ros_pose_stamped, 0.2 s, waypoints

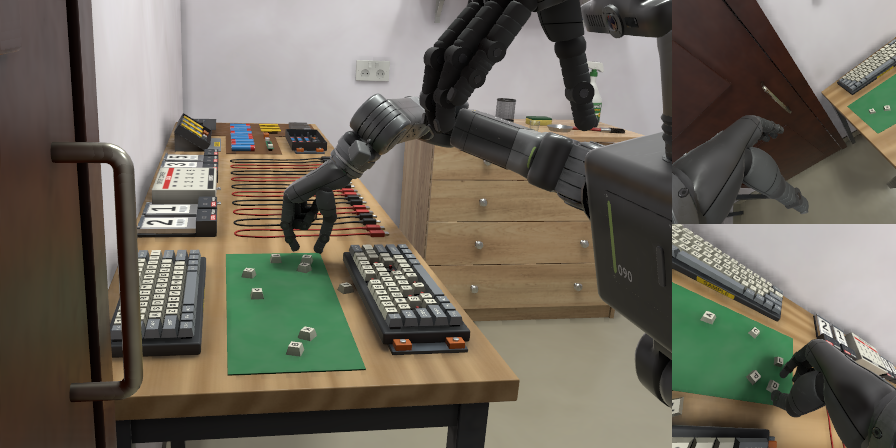R 538 -262 33, 0 0 -100, 95 -30 0, 11, tips 15 28 124, 15 65 125, 7 44 74, -10 40 66, -21 39 60. L 462 298 320, 0 0 -100, -100 0 0, 96, tips 15 12 123, 21 -106 124, 4 -106 125, -13 -107 122, -28 -104 102. Base. Camera 678 793 387, -17 -94 -29, -99 16 4
right_pose: {position: {x: 0.5376, y: -0.2622, z: 0.0326}, orientation: {x: 0.806, y: 0.591, z: 0.000, w: 0.000}}
right_gripper: {position: 0.0114}
right_thumb: {thumb_x: 0.0154, thumb_y: 0.0281, thumb_z: 0.1245}
right_index: {index_x: 0.0149, index_y: 0.0650, index_z: 0.1254}
right_middle: {middle_x: 0.0067, middle_y: 0.0440, middle_z: 0.0745}
right_ring: {ring_x: -0.0100, ring_y: 0.0399, ring_z: 0.0658}
right_little: {little_x: -0.0213, little_y: 0.0390, little_z: 0.0596}
left_pose: {position: {x: 0.4620, y: 0.2985, z: 0.3199}, orientation: {x: 0.707, y: -0.707, z: -0.001, w: 0.001}}
left_gripper: {position: 0.0960}
left_thumb: {thumb_x: 0.0151, thumb_y: 0.0120, thumb_z: 0.1231}
left_index: {index_x: 0.0211, index_y: -0.1057, index_z: 0.1242}
left_middle: {middle_x: 0.0040, middle_y: -0.1062, middle_z: 0.1253}
left_ring: {ring_x: -0.0125, ring_y: -0.1069, ring_z: 0.1215}
left_little: {little_x: -0.0281, little_y: -0.1044, little_z: 0.1022}
base: {forward: 0.0000, left: 0.0000, turn_left: 0.000}

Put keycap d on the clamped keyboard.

right_pose: {position: {x: 0.5377, y: -0.2611, z: 0.0327}, orientation: {x: 0.806, y: 0.591, z: 0.001, w: 0.000}}
right_gripper: {position: 0.0122}
right_thumb: {thumb_x: 0.0146, thumb_y: 0.0268, thumb_z: 0.1246}
right_index: {index_x: 0.0146, index_y: 0.0650, index_z: 0.1254}
right_middle: {middle_x: 0.0066, middle_y: 0.0439, middle_z: 0.0745}
right_ring: {ring_x: -0.0100, ring_y: 0.0398, ring_z: 0.0657}
right_little: {little_x: -0.0210, little_y: 0.0389, little_z: 0.0597}
left_pose: {position: {x: 0.4620, y: 0.2989, z: 0.3197}, orientation: {x: 0.707, y: -0.707, z: -0.001, w: 0.001}}
base: {forward: -0.0005, left: 0.0005, turn_left: 0.000}
